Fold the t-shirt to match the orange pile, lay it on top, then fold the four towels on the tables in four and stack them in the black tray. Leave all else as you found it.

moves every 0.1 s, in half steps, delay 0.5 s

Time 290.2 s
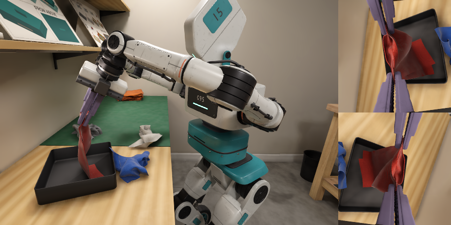C517 R424550409471583452418452468003e454520511 L434550385448585505582548532005e533515350

R513444505500494500500 L517444507
R512450507500494500500 L517452510500494500500
R511460509501492498500 L519462511501492498500
R513470510502490497500 L520468513502490497500
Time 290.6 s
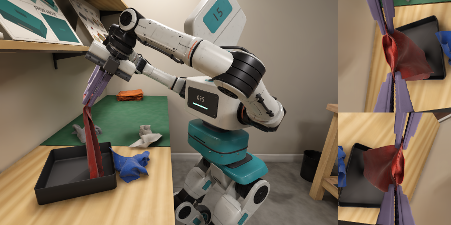C517 R428534411467580450422448467003e457514511 L438534387444583502579552532005e537508352

R513478514503488495500 L520476518503488495500
R513480518504488493500 L521480523503486495500
R512484520504488493500 L521484528503488495500
R512488520505488496500 L522488526504488493500
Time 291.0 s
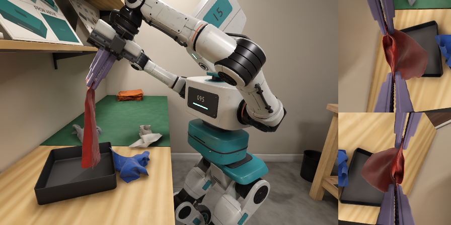C517 R431523411469580449422448464003e460508509 L442523388444583501578552535005e538502356

R510492519505490496500 L519492524504490493500
R508494518503492495500 L515494522502492497500
L511498513501494498500
R501500503500498500500
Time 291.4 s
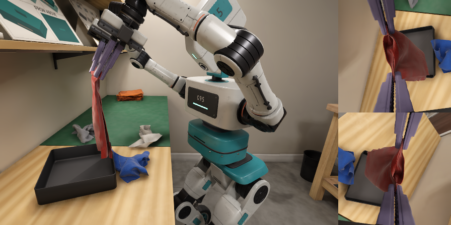C517 R434516415477583448424452456003e461506508 L447516392447585497576549543005e538497361

hold
hold
hold
hold
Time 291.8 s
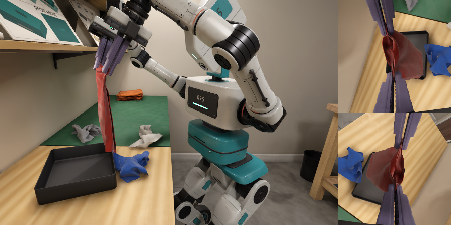C517 R436514419485585449426456449003e461506508 L451514398451587495574544550005e538494366

hold
hold
hold
hold
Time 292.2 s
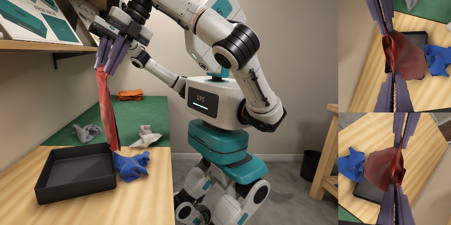C517 R436514419485585449426456449003e461506508 L451514398452587495574544551005e538494366

hold
hold
hold
hold
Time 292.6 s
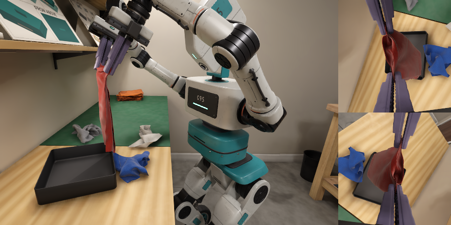C517 R436514419485585449426456449003e461506508 L451514398452587495574544551005e538494366

hold
hold
hold
hold
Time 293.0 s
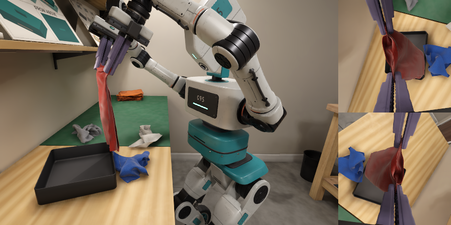C517 R436514419485585449426456449003e461506508 L451514398452587495574544551005e538494366

hold
hold
hold
hold
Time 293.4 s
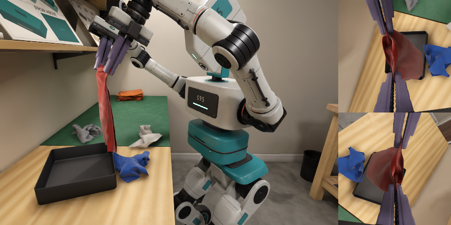C517 R436514419485585449426456449003e461506508 L451514398452587495574544551005e538494366

hold
hold
hold
hold
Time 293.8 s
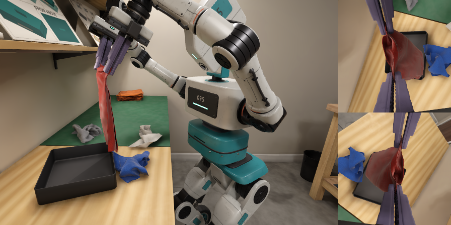C517 R436514419485585449426456449003e461506508 L451514398452587495574544551005e538494366

hold
hold
hold
hold
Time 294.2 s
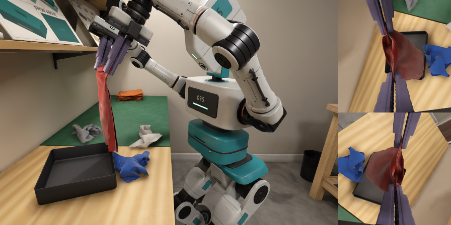C517 R436514419485585449426456449003e461506508 L451514398452587495574544551005e538494366

hold
hold
hold
hold
hold
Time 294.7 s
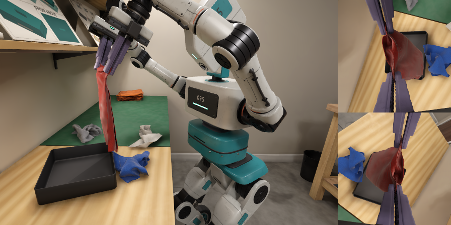C517 R436514419485585449426456449003e461506508 L451514398452587495574544551005e538494366

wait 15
B500500497
B500500489
B500500478
L499500502 B500500467
L498500503 B500500458
R501500503 B500500449
R501500503 B500500441
B500500435
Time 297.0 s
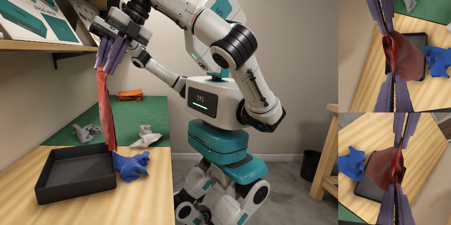C517 R436514421484585449425456450003e462506510 L451514400452587496575544550005e536494367

R499500502 B500500430
L499500502500502500500 B500500425
B500500422
B500500421
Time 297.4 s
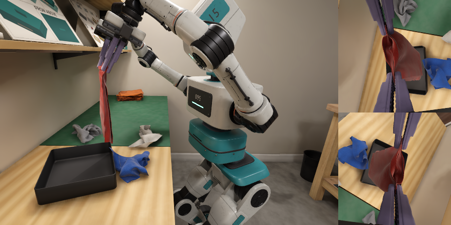C517 R432514437478585452420456459003e469506522 L444514415452587502580544540005e525494371

B500500422
B500500423
B500500426
B500500430
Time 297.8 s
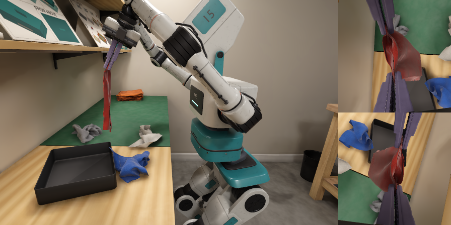C517 R431514471467585458412456480003e484506542 L437514446454588513588544520005e508494382

B500500436
B500500443
B500500450
B500500459
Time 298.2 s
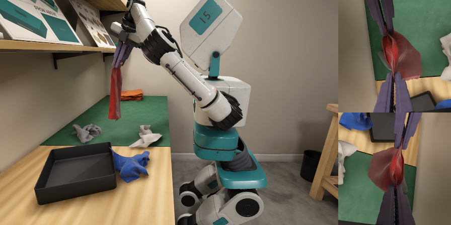C517 R438514502458585467410456501003e506506559 L437514477458588524590544498005e491494398

L499500497 B500500469
R499500497 B500500479
B500500489
R497500496 L499498497
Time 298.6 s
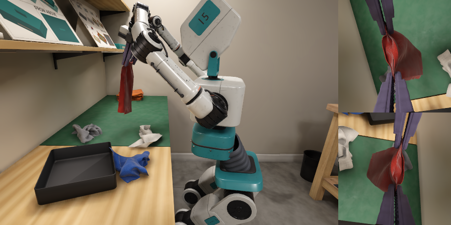C517 R447514524453585475412456516003e527506569 L442514498463588531588544483005e480494415

hold
hold
hold
hold
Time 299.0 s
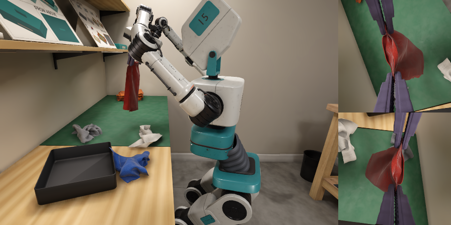C517 R454514536451585480414456525003e539506572 L447514511466587535586544474005e476494423

R500500500
hold
hold
hold
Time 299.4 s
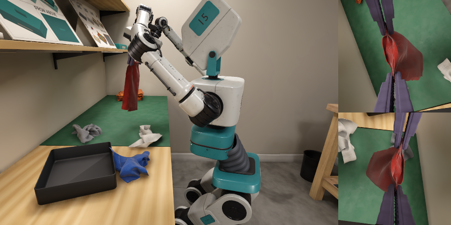C517 R454514535451585480414456525003e539506572 L447514511466587535586544474005e476494423

hold
hold
hold
hold
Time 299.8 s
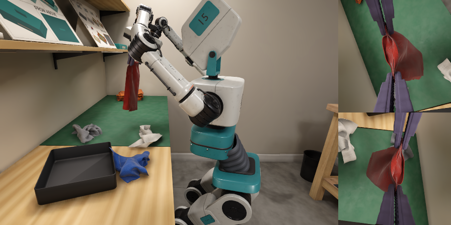C517 R454514535451585480414456525003e539506572 L447514511466587535586544474005e476494423

hold
R490504506501498503500 L493506505501498503500
R481510510501496503500 L485514510501496503500
R476514514500496504500 L481518514500494504500
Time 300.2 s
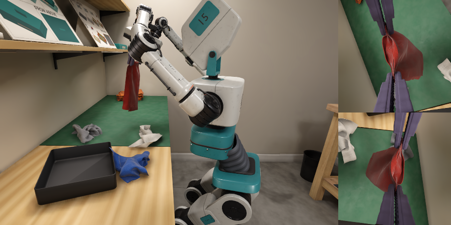C517 R454514535451585480414456525003e539506572 L447514511466587535586544474005e476494423

R473514515502494505500 L479520513502494505500
R472514517501494507500 L479520513503494506500
R471516516501494507500 L476522514503494506500
R469516519502492508500 L474522518501492507500
R467518518502492508500 L476524519501492507500
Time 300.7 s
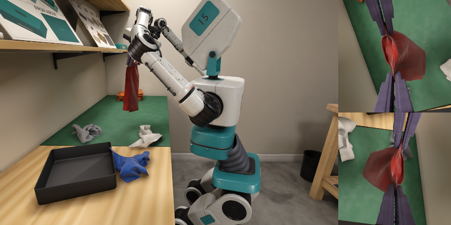C517 R452515536450584479414455524003e538507572 L446515512464587534586545475005e476495424

R465518517502492508500 L472524517502492508500
R463520516501492507500 L471526516502492508500
R461520517501492507500 L467526518501492507500
R459522520502494505500 L466526520502492505500
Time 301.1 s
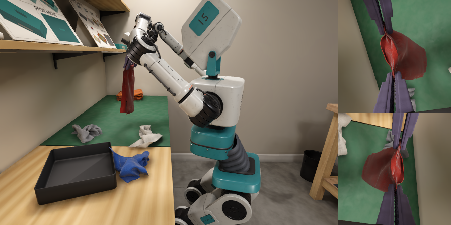C517 R445519540447582477415451519003e537510573 L440521515458584534585549481005e474496425

R456524521502494505500 L462526518503492504500
R455524519500494504500 L461526517502494505500
R461524517500496504500 L468526516500494504500
R473526512500496504500 L476526514500494504500
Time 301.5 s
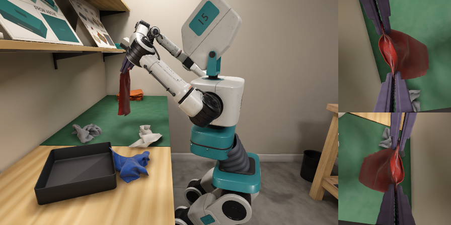C517 R437523544445579474417446513003e534514574 L434526519452582531583554487005e474498428

R489524508501496503500 L492524509501496503500
R505524503 L507526504
R521524500501498498500 L519526499501498498500
R530526500 L529526498
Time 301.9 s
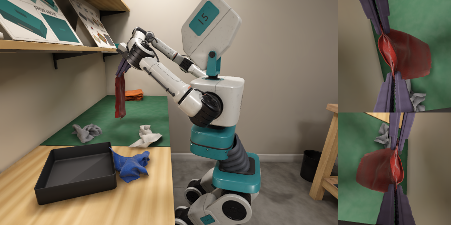C517 R429528548444578472418444509003e529517571 L427531523448580530582556491005e473502433

R532530500499498497500 L535528499499500497500
R535534499 L538532498499500497500
R540540497498500495500 L540540497498500495500
R547544499498500495500 L545544498498500495500
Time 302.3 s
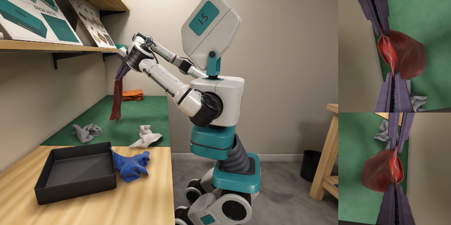C517 R427534550443577471419442506003e529520572 L425538525446579528581558494005e472504434

R552550497500498496500 L550550496500500496500
R555554496500498496500 L555554496500500496500
R559558497498500495500 L558558496498500495500
R562560496498500495500 L559560497498500495500
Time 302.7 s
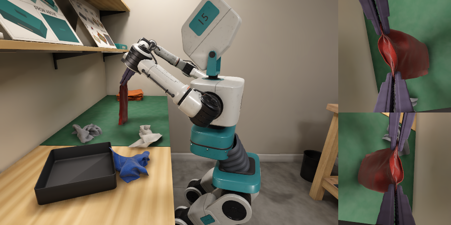C517 R434541550445578471418444506003e535525579 L433544524447580528582556494005e471504432

R562560496499500493500e554522526 L559560497498500495500e501504507
R562560496e556518522 L559560497498500495500
R562560496498498495500 L559558497500500496500
R561560497 L559560497500500496500
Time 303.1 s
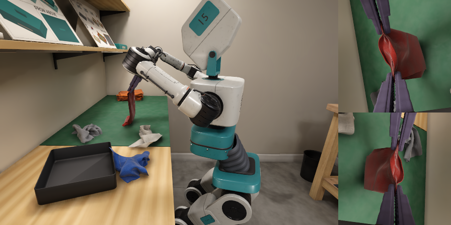C517 R444550549447579470416446505003e544531587 L442554524449582528584554494005e469506431

R561562497500500496500 L558560496
R562562496500500496500 L559560497499500497500
R562562496 L559560497499500497500
R559560497499500497500 L558558496500500496500
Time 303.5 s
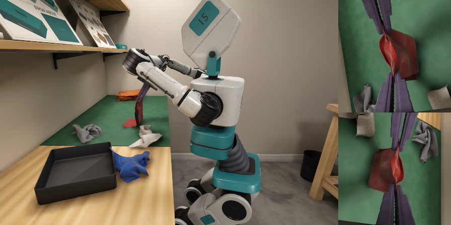C517 R459565548450581470414449506003e556537593 L457569523453584527586550494005e469507432

R557556497500500496500 L553552495500500496500
R552552497500500496500 L549548495
R545546498 L542542498499500497500
R540540497499500497500 L538534498499500497500
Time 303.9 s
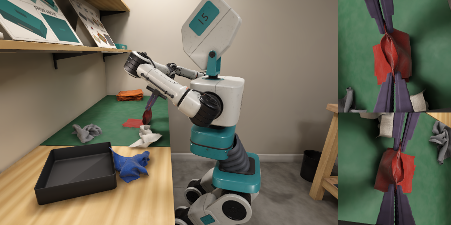C517 R473579547452582470413451506003e570543596 L470582522454585527587549494005e469510436

R536534497 L533530498499500497500
R533532498499498497500 L529526498499500497500
R529528498500498496500 L524522498
R526524499 L523520499501500498500
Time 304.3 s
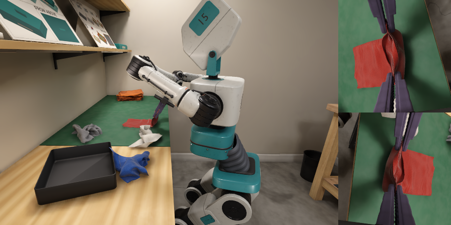C517 R485591546454583470412453506003e582546597 L481593521456586527588547494005e470513443

R524520498499500497500 L521518500501500498500
R522518498 L517514498499500497500
R517516498 L514512499
R512514500501500498500 L512510500
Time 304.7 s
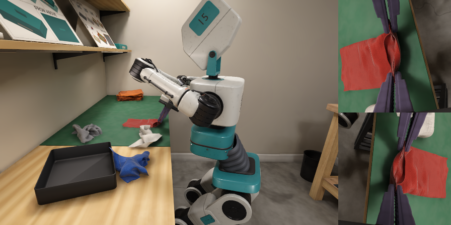C517 R492598546455584469411455506003e591548596 L488600521458587526589545494005e471516447

R507508499
hold
hold
R500500500
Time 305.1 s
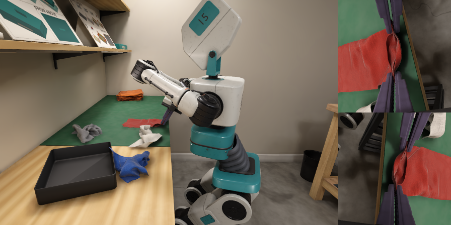C517 R497603545456585469410456506003e595548595 L492603520459587526590544494005e472518450

hold
R500500500500500500517 L500500500500500500515
hold
hold
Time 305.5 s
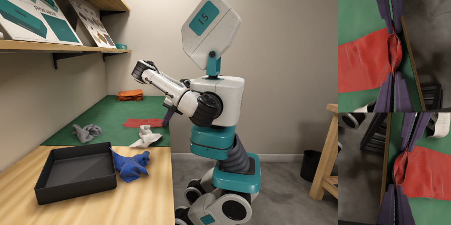C517 R499604545457585470410457506003e597548595 L493604520459587526590544494005e473518451

hold
hold
hold
hold
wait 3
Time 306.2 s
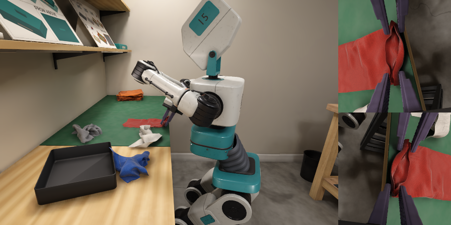C517 R499604545457585470410457506018e597548595 L493604520459588526590544494020e473518451

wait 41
R504496500 L503496499
R507490499 L507490499
R507486499 L507486499
R504484500 L505484498
R503482499 L503480499
R500476500 L500476500
R490468501 L490468501
R478462502 L478462502
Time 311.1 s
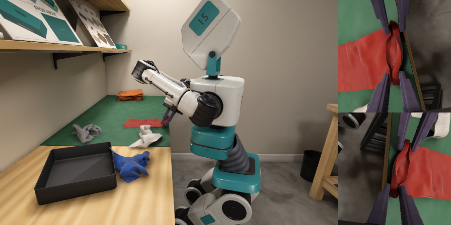C517 R499603545457585470410457506020e598548595 L494603520459588526590544494020e473518451

R461460501 L462462502e490482469
R448464503 L450466504e486486464
R439478503e436492508 L438478504503500499500e493494480
R433494501 L430492507e473510462
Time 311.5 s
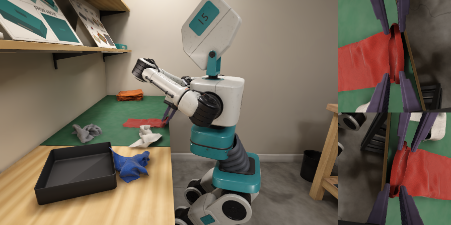C517 R500599545457585470410457506020e598547594 L495599520459588526590544494020e473516450

R420502499498498499500 L418502507505502498500e467522456
R409506495 L404506508506502497500
R399506492 L396508510505502498500
R395508491500500500500 L393510511507500499500
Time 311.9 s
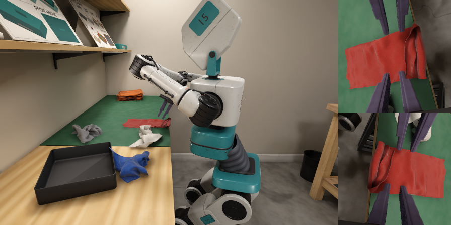C517 R492591546457585469410457506020e589547596 L487591521459588526590543494020e471512444

R396510492500498500500e405500477 L396510510507500499500
R401512493e413498472 L397510511505502498500
R409510495499500502500e425502470 L407512510505502498500
R421512497497500501500e434502470 L420514508507500499500
